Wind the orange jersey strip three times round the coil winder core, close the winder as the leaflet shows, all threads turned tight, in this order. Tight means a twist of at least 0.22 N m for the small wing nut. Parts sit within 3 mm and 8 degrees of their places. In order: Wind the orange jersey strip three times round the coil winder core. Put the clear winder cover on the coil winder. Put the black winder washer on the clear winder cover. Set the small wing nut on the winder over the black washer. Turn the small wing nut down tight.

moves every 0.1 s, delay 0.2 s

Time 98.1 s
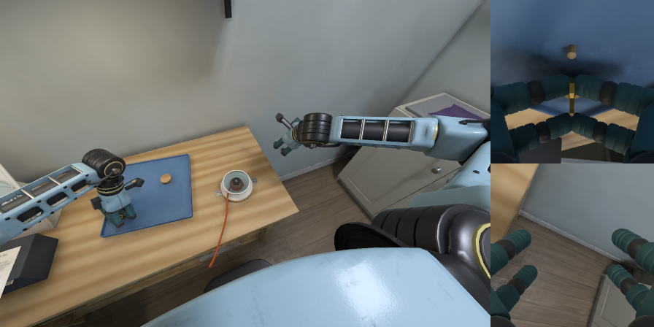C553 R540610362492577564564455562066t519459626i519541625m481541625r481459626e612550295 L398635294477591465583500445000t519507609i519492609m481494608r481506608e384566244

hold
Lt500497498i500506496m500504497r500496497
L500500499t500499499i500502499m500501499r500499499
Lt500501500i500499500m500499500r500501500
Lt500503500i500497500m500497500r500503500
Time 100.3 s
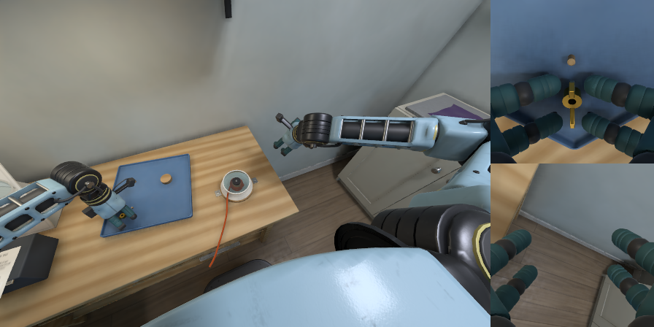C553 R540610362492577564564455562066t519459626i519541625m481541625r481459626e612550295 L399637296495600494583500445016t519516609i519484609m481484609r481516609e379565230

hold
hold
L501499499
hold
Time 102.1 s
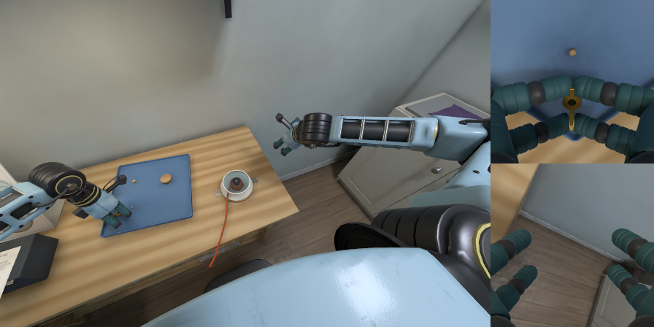C553 R540610362492577564564455562066t519459626i519541625m481541625r481459626e612550295 L399631296500600500583500445000t519507607i519493608m481493607r481507607e378562224

hold
hold
hold
hold
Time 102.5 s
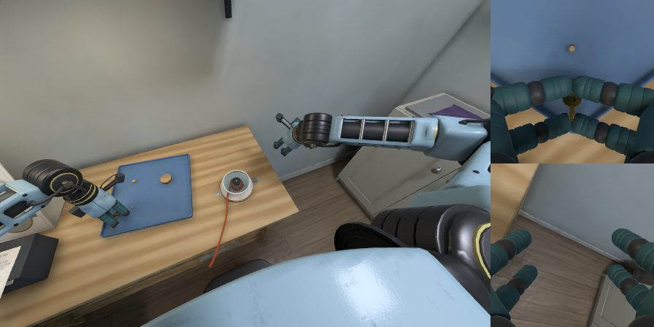C553 R540610362492577564564455562066t519459626i519541625m481541625r481459626e612550295 L399630296500600500583500445000t519507607i519493608m481493607r481507607e378562224

L500504499
L500508500
L500514499
L500517499
L500516499
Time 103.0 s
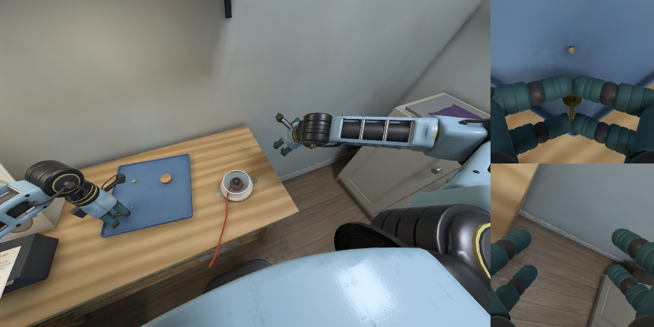C553 R540610362492577564564455562066t519459626i519541625m481541625r481459626e612550295 L399631296500600500583500445000t519507607i519493608m481493607r481507607e378562224

L500512499
hold
hold
hold
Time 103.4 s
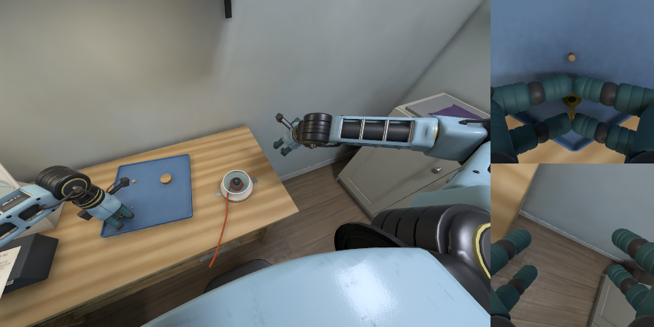C553 R540610362492577564564455562066t519459626i519541625m481541625r481459626e612550295 L399636296500600500583500445000t519507607i519493608m481493607r481507607e378564225

Lt500495497i500510493m500510493r500491493
Lt500498499i500503498m500503498r500497498
Lt500501500i500499500m500499500r500501500
L500501499t500503500i500497500m500497500r500503500
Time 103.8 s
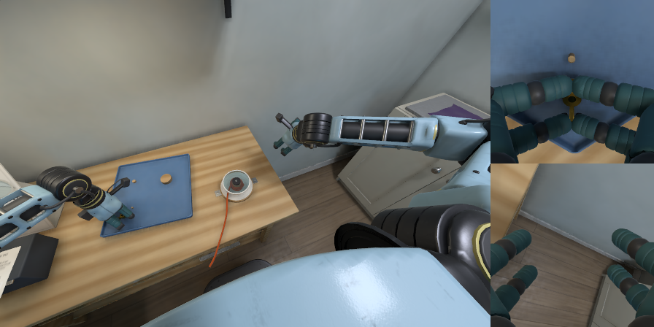C553 R540610362492577564564455562066t519459626i519541625m481541625r481459626e612550295 L399636296500600500583500445000t519507607i519493608m481492607r481507608e378564225

Lt500504500i500496500m500496500r500504500
hold
Li500497500r500503500
Lt500502500m500498500r500503500
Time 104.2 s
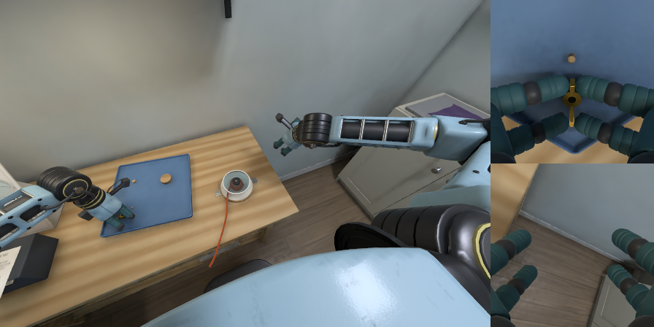C553 R540610362492577564564455562066t519459626i519541625m481541625r481459626e612550295 L399637296500600500583500445005t519511608i519489608m481489608r481510608e378564225

Lt500502501m500498501r500502501
Lt500502501i500499501
Li500499501r500501501
L500502499
L500504499
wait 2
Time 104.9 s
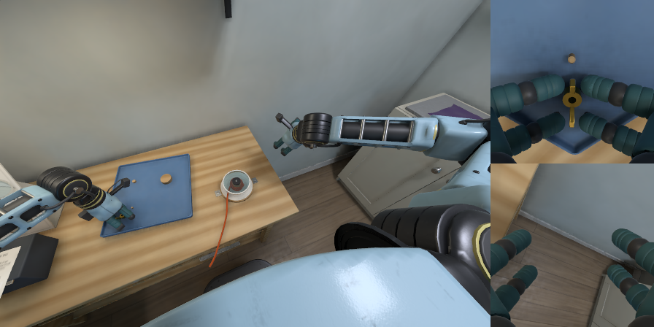C553 R540610362492577564564455562066t519459626i519541625m481541625r481459626e612550295 L399637296500600500583500445011t519514609i519486609m481486609r481514609e378564225

hold
hold
Lt500496500i500505500m500505500r500495500
hold
Lt500495500i500505500m500505500r500495500
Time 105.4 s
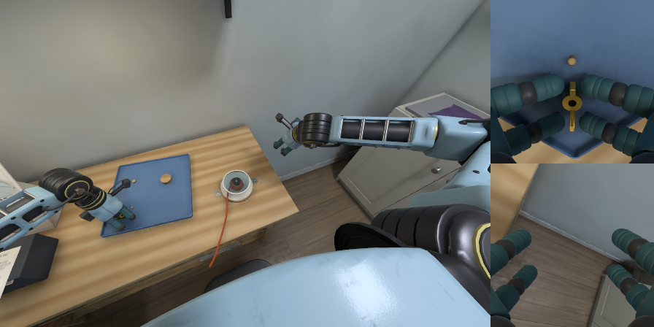C553 R540610362492577564564455562066t519459626i519541625m481541625r481459626e612550295 L399638296500600500583500445011t519514609i519486609m481486609r481514609e378564225

Lt500495500i500505500m500505500r500495500
Lt500495500i500505500m500502500r500495500
Lt500499499i500503498m500503498r500497498
Lt500496496i500509492m500509493r500492493
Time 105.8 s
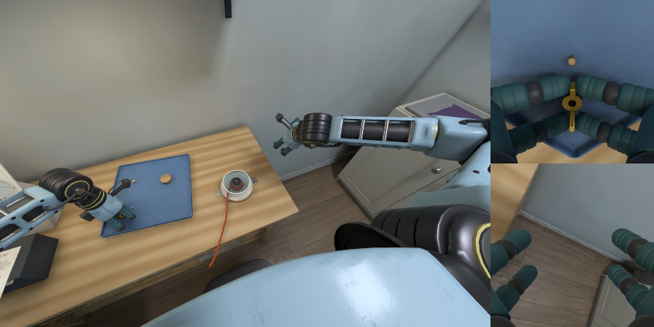C553 R540610362492577564564455562066t519459626i519541625m481541625r481459626e612550295 L399638296500600500583500445000t519508609i519492610m481491609r481508610e378564225

Lt500493492i500514487m500514488r500487488
Lt500492492i500514487m500514487r500487487
Li500513489m500513489r500487489
Lt500493494r500488489
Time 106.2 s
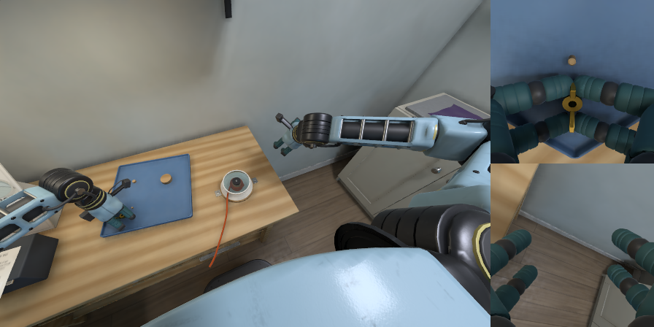C553 R540610362492577564564455562066t519459626i519541625m481541625r481459626e612550295 L399638296500600500583500445000t519507607i519493608m481493608r481507608e378564225

Lt500493495i500512490
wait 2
L501498500
L501494499
L501489499
L500482499
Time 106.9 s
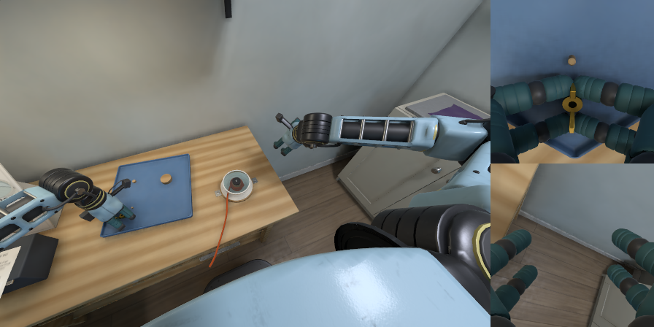C553 R540610362492577564564455562066t519459626i519541625m481541625r481459626e612550295 L399638296500600500583500445000t519507607i519493608m481493608r481507608e378564225

L500477499
L500481499
hold
hold
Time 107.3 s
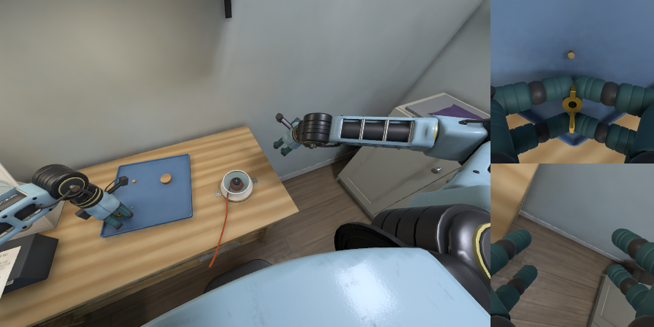C553 R540610362492577564564455562066t519459626i519541625m481541625r481459626e612550295 L400633296500600500583500445000t519507607i519493608m481493608r481507608e378563224

L500498500
hold
hold
hold
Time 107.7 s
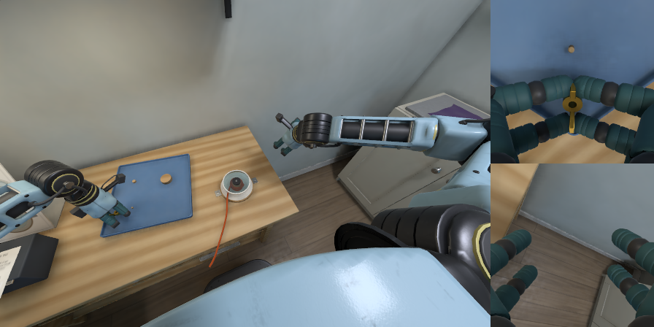C553 R540610362492577564564455562066t519459626i519541625m481541625r481459626e612550295 L399630296500600500583500445000t519507607i519493608m481493608r481507608e378562224

L506491501
L514484503500499500500
L528483507500494500500e502495516
L541487511500488500500e505500525
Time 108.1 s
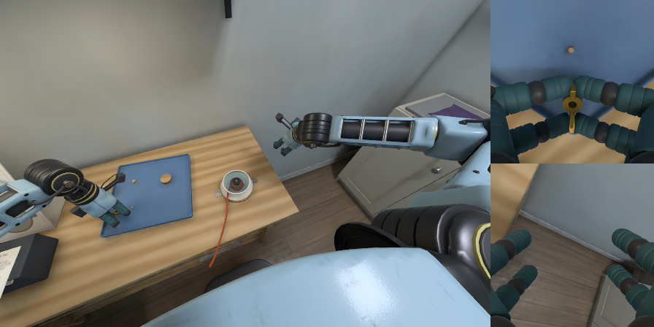C553 R540610362492577564564455562066t519459626i519541625m481541625r481459626e612550295 L400629297500600500583500445000t519507607i519493608m481493608r481507608e378562224

L554493516500483500500e510504537
L563496519500480500500
L568498520500478500500
L570499520500477500500
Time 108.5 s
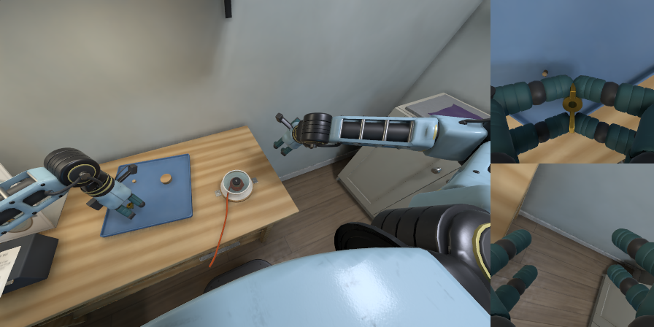C553 R540610362492577564564455562066t519459626i519541625m481541625r481459626e612550295 L413625301500600500590500456000t519507607i519493608m481493608r481507608e379562231

L571499519500477499500
L571499520501477499500
L571499520501478500500
L571499520501478500500
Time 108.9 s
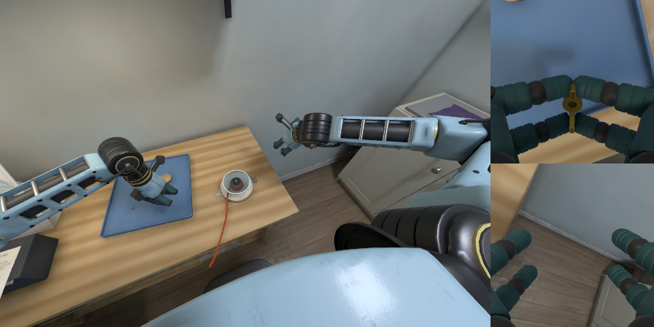C553 R540610362492577564564455562066t519459626i519541625m481541625r481459626e612550295 L436625308500600500598500480000t519507607i519493608m481493608r481507608e386565247

L571500520501477500500
L571500520501477499500
L571500520501477499500
L570499519501477499500
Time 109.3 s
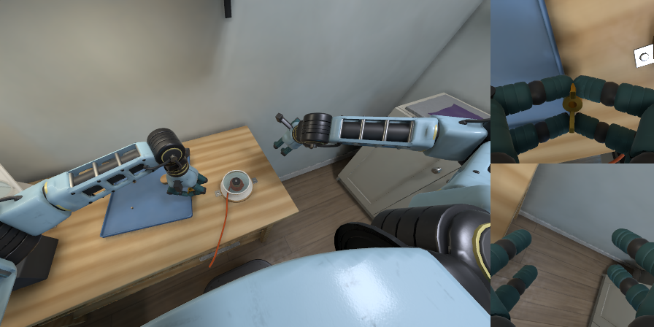C553 R540610362492577564564455562066t519459626i519541625m481541625r481459626e612550295 L458625315499600500600501505000t519507607i519493608m481493608r481507608e399569262

L566499518501476500500
L560500516501477500500
L549502513501483500500
L538504510
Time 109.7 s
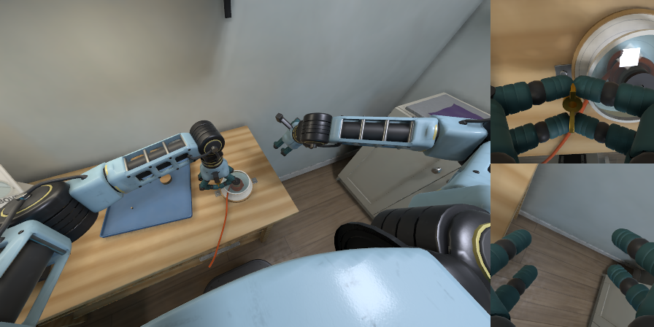C553 R540610362492577564564455562066t519459626i519541625m481541625r481459626e612550295 L480625321499600499595501531000t519507607i519493608m481493608r481507608e417570274

L523503506
hold
Lt500493496m500513488
hold
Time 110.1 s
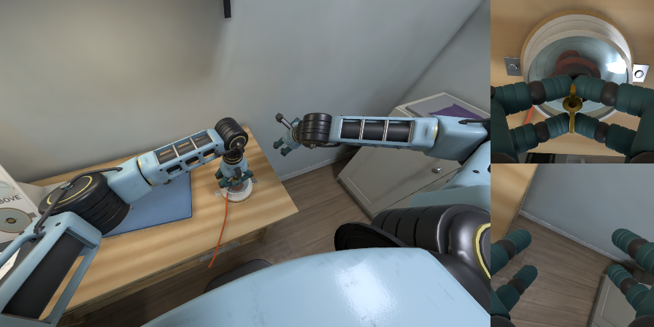C553 R540610362492577564564455562066t519459626i519541625m481541625r481459626e611550295 L492626325499600499591501541000t519507607i519493608m481493608r481507608e431570278

L500500499501500499500
hold
hold
L499499499
